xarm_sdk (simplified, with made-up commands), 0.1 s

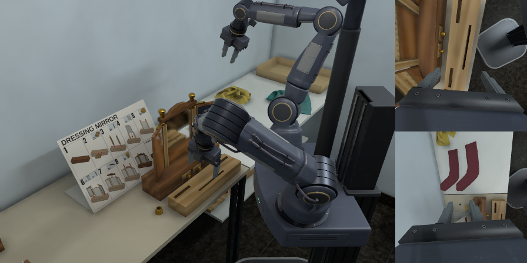R 253 -475 432, 19 -28 -94, -70 63 -33, 38. L 365 -78 157, 3 -22 -97, -79 59 -16, 99. Base. Camera 398 975 983, -1 -84 -54, -100 1 0
right.set_servo_cartesian([253.2, -474.7, 432.3, -160.7, -4.2, -133.3])
right.set_gripper_position(296)
left.set_servo_cartesian([365.5, -77.7, 157.1, -170.6, -9.0, -128.0])
left.set_gripper_position(764)
base.move(0.0, 0.0, 0.0)

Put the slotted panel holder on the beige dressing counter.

right.set_servo_cartesian([253.3, -474.5, 432.5, -160.6, -4.2, -133.3])
left.set_servo_cartesian([366.6, -42.6, 196.3, -165.0, -3.9, -125.7])
